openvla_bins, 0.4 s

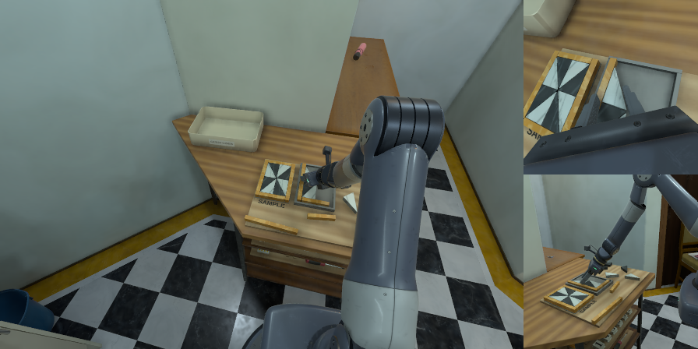R 184 8 913, -22 3 98, 94 -26 22, 44. Base. Camera 750, 0 -65 -76

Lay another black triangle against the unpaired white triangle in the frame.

129 121 120 128 128 128 119 128 128 128
